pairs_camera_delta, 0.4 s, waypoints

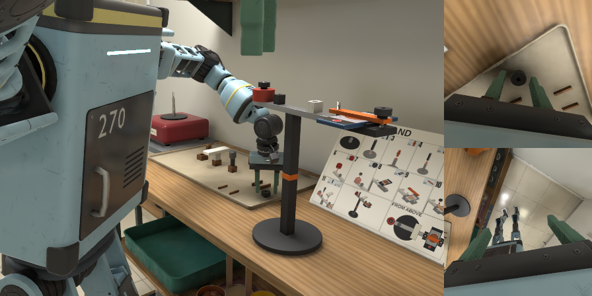R 42 -117 424, 0 96 27, -23 27 -94, 110. L 144 133 1236, 0 96 28, -99 -3 12, 46. Base. Camera 498, 0 -96 -27

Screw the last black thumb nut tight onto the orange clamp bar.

R: position x=+0 y=+0 z=+0 rotation rx=-0.1 ry=+0.0 rz=-0.1 | L: position x=+0 y=+10 z=+3 rotation rx=-0.2 ry=+0.0 rz=-0.1 | base forward=+0 left=+0 turn_left=+0.0
